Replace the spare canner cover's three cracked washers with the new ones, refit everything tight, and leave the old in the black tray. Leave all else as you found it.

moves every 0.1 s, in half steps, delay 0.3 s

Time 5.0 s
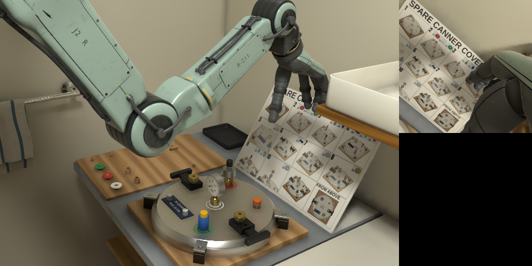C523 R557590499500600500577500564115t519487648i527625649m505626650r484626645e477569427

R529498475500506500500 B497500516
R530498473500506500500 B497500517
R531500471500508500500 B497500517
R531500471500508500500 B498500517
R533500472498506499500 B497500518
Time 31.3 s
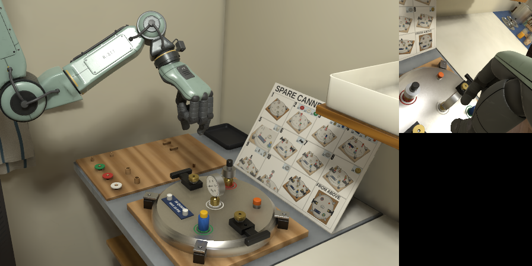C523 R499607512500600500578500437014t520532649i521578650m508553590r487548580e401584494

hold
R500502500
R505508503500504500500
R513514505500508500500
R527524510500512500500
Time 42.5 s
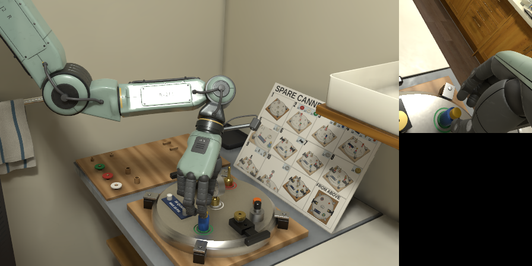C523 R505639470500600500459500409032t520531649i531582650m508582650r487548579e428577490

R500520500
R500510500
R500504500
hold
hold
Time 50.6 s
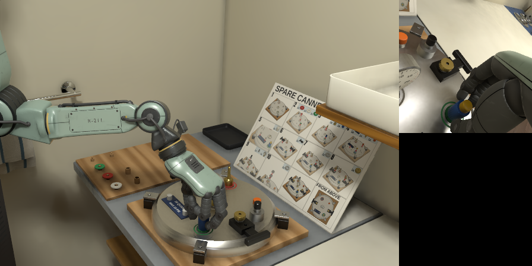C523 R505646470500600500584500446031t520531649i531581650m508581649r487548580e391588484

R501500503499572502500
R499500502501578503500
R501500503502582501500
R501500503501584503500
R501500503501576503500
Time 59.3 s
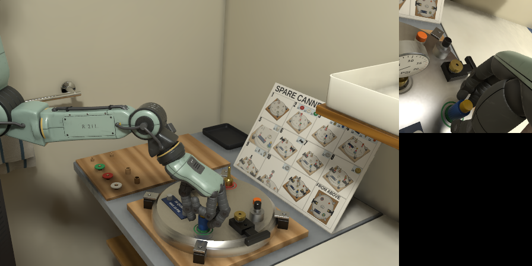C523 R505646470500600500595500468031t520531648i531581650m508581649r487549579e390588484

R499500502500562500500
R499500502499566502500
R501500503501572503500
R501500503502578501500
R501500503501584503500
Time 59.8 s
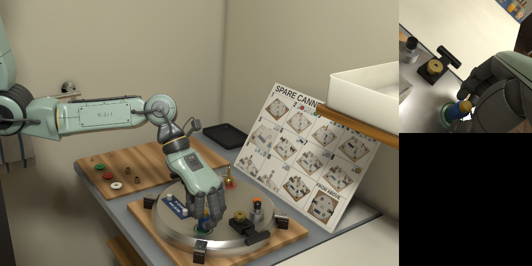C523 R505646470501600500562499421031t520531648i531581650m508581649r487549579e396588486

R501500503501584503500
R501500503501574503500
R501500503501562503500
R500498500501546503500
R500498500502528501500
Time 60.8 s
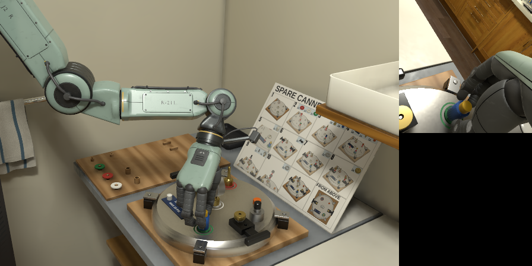C523 R505646471500600500455500410031t520531648i531581650m508581649r487549579e430576490

R500500500500498500500t500504500i500496500m500496500
Rm501496500
R499500502500498500500t500503500i500496500m501496500
Rt500503500i500496500m500496500
R500500500500498500500t500503500i500501500m500496500
R500500500500494500500t500503500m500496500
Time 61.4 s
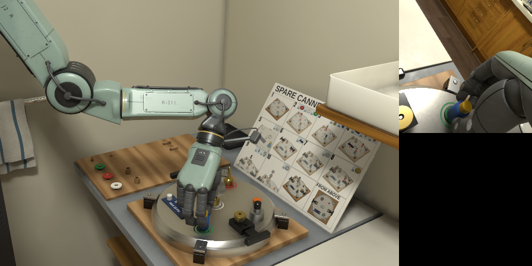C523 R505646471500600500456500410024t520534648i531578650m508578649r487549579e430576490

R500500500500490500500t500498500m500496500
R498500499500480500500m500499500
R498500499500466500500t500507499i499497500m500498499r500500499
R498500499500450500500t501513497i499495499m499496498r500500496
R500500500501438498500t501514496i499494498m499495497
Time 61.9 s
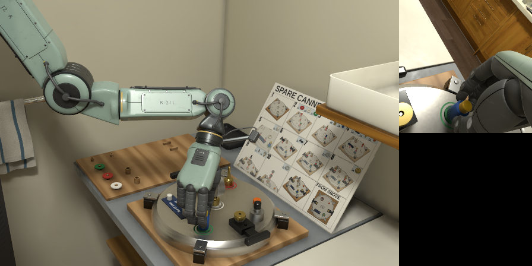C523 R505646471500600500460500408020t520536649i531578650m508572650r487549579e429577490

R499500497499426497500t501515496i499493498m500494497r500500496
R499500497499420497500t501517495i499491498m500492497r500500497
R501498498498422499500t501520494i499489497m500492497r500500497
R501500498500426500500t501522492i498488496m499491496r500501497
R504500497501430498500r500501497
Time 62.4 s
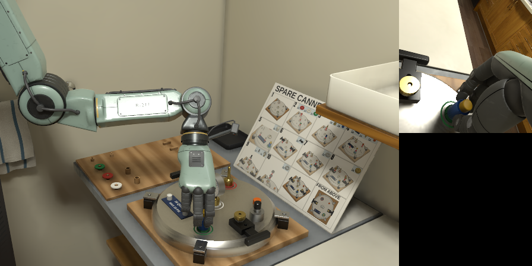C523 R505646470500600500510500401016t520539648i531577649m508570649r487549575e412584489

R503498499501436498500t502523492i498487496m500489495r500501497
R501498498501440498500m500490496r500501497
R503498499501444498500
R502498501499448497500
R502500501498448499500r500501499
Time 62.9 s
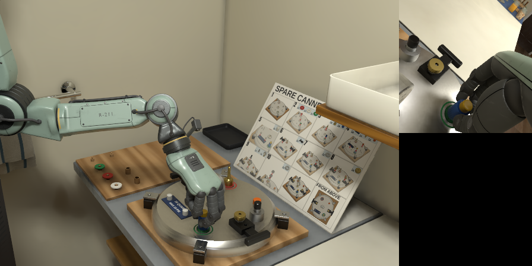C523 R505646470499600500571500430015t519539648i530576649m507570649r487550570e395588485

R502500501500448500500
R502498501500448500500
R502498501500448500500
R504500502502448501500
R503500504502448501500
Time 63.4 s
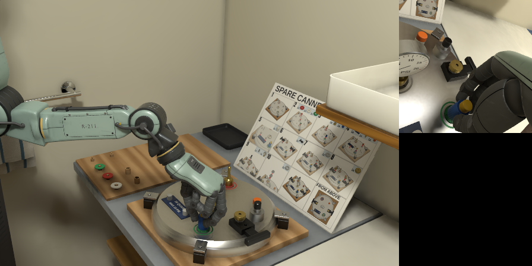C523 R505646469500600500597500474014t519539648i531576649m507569649r487551567e389588484

R501498503500446500500
R501500503500444500500
R501500503502438501500
R501500503502434501500
R502500505501430503500
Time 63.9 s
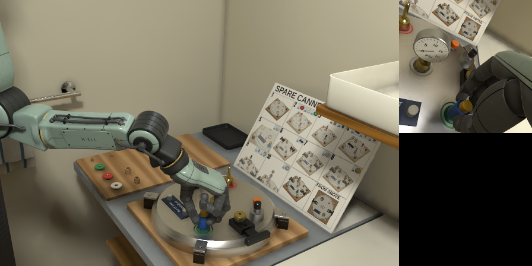C523 R506646469500600499597500524014t519539648i531576649m507569649r487551567e394588481

R502500505501422503500
R500500504501418503500
R499500506501414503500
R499500506501412503500
R497500505501412503500
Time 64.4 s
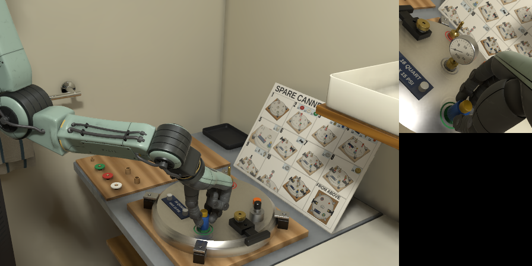C523 R506646469501600500563500577014t519539648i531576649m507569649r487551567e410584473

R497498505498414504500
R496498507498422504500
R495498504500436504500m500493496
R495498504501454503500
R494498503499470502500
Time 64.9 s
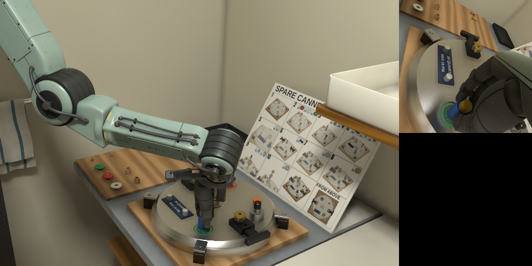C523 R507646470502600500487500599014t519539648i531576649m507568649r487551567e435571467

hold
R495498502498496504500
hold
hold
R496500503t501519494i498490497m500495498
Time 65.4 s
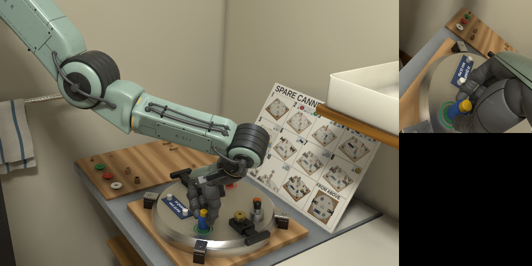C523 R507646470501600501451500587014t520539648i531576649m507568648r487551567e446564467

R499500502499502502500t500506498i499497499m500498499
R499498502499504502500t500499500i500501500m500501500
R499500502499510502500
R499500502500522500500m500501500
R498500499500534500500t500500499i500501500
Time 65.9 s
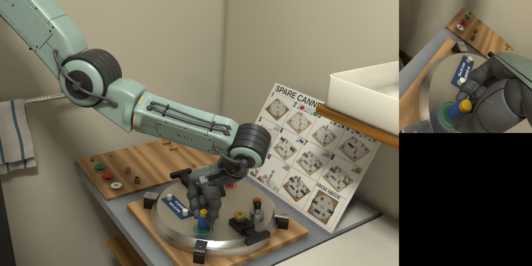C523 R507646470501600500451500587015t520538648i531577650m507569649r487551567e447563467

R496500498500550500500t500498500i500503500m500503500
R496500498500566500500t500494500i500506500m500508500r500499503
R495502497500578500500t500494500m500509501r500497507
R496502498500586500500t500497500i500502500m501507501r500497508
R496502498500588500500i500499500m501504501r500499507
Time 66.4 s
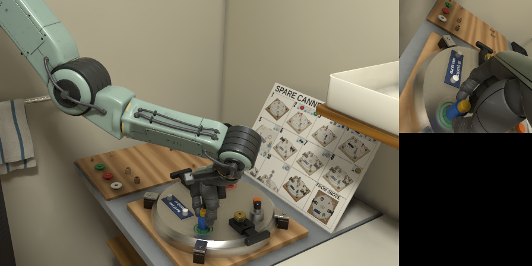C523 R507645470500600500476500597020t519536648i531579650m507571649r487551567e440568467

R496500500500586500500i500498500r500500505
R496502498500582500500
R496502498499580497500r500500502
R496502500499572497500
R496500500498566499500
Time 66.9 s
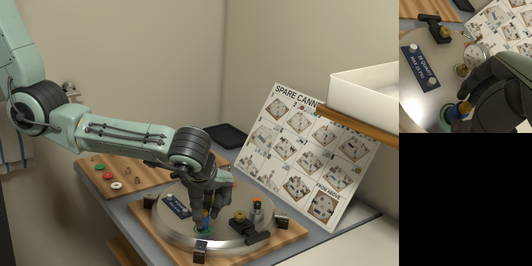C523 R507646470499600500552500585031t519531648i531582650m508581650r487548578e416582472

R498500499498564499500
R498502499498558499500
R497502501498554499500
R499502502498554499500
R497502501500552500500
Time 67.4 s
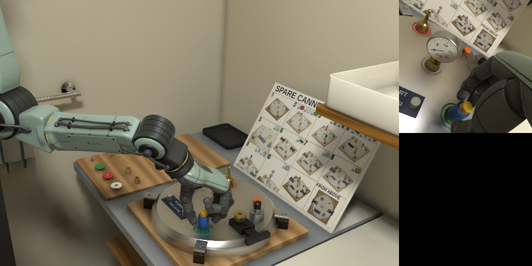C523 R506645469500600500594500533031t519531648i531582650m508581650r487548579e397587480

R497500501500550500500
R499500502498550499500
R499500502498552499500
R499500502500552500500
R499500502500552500500
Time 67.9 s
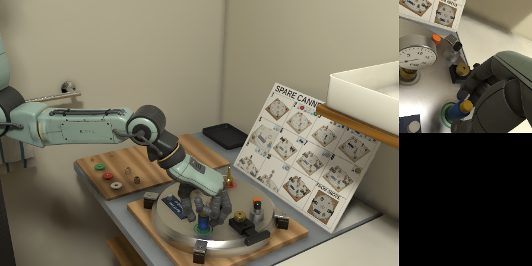C523 R505646470500600501599500483031t519531648i531582650m508581650r487548580e390588483

R500500500500554500500
R499500502499558502500
R501500503499562502500
R501500503500566500500
R501502503502572501500
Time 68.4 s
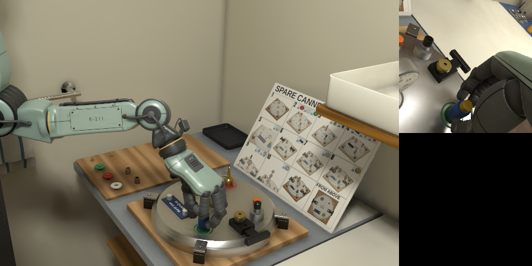C523 R505646470501600500578499438031t519531648i531582650m508581650r487548580e392588485

R499500502501578503500
R501500503501582503500
R501500503501584503500
R501500503501576503500
R501500503501562503500
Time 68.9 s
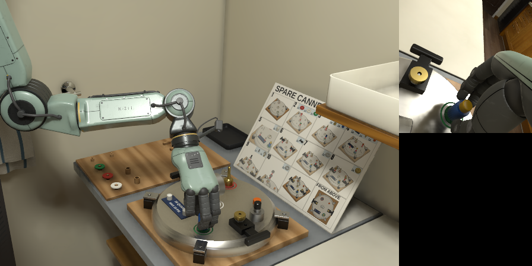C523 R505646470501600500531500405031t519531648i531581650m508581650r487548580e408585488

R499500502501544503500
R500498500502528501500
R500498500502514501500
hold
hold
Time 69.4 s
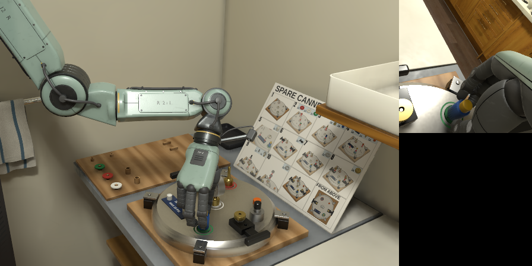C523 R505646471500600499461500408031t519531648i531581650m508581650r487548580e428577491

Rt500501500i500499500m500498500
Rt500504500i500496500m500495500
R498500499500498500500i500496500m500495500
Rt500504500i500496500m500495500
R500500500500498500500t500503500i500496500m500495500
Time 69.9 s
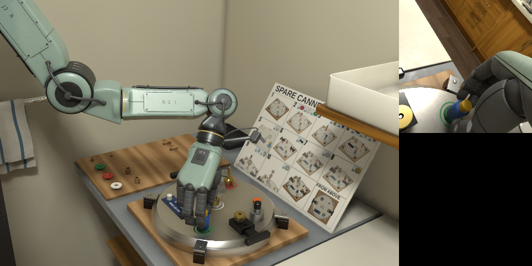C523 R505646471500600500456500410030t519531648i531581650m508580650r487548580e430576491

R502500501500498500500t500503500i500495500m500495500
R500500500500494500500t500499500i499500500m500495500
R499500502500490500500t500498500m500498500
R499500502500480500500t501509498i499494498m500496498r500500499
R500500500500466500500t502517495i499490497m499493496r500500496
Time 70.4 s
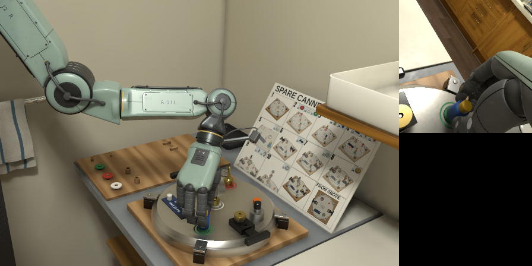C523 R505646471500600500458500409019t519536649i531576650m508572650r487548580e430576490

R500500500500450500500t502520494i499488496m499491495
R500500500499436497500t501515496i499490497m499494497r500500496
R501500498499426497500t501516495i498489497m500494497r500500497
R501500498501420498500t502519494i498487496m500492496r500500497
R501500498501422498500t503521493i498485496m500491496r500501497
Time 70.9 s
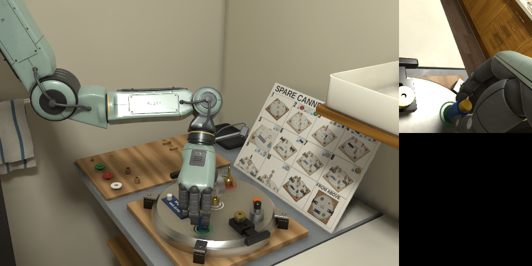C523 R505646471499600500489500401015t520539648i531576650m508569649r487549576e422580490

R503500499501426498500r500501497
R502500501500430500500r500501497
R502500501498436499500r500501497
R502500501501440498500
R501500503501444498500
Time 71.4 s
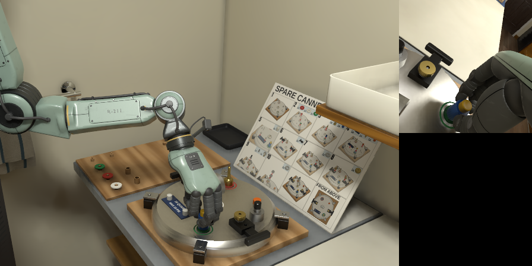C523 R505646470499600500557500418014t519539648i531575650m508569649r487550571e400587486

R501500503501446498500t503522493r500501499
R501500503502448501500
R501500503502448501500
R501500503502448501500
R501500503502450501500
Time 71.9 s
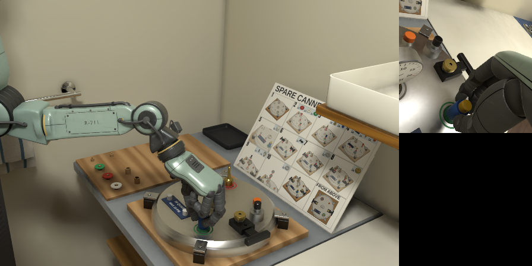C523 R505646469500600499590499456014t519539648i531575650m508569649r487551568e390588484

R500500504502450501500
R500500504502446501500
R500500504502444501500
R500500504502444501500
R500500504502440501500
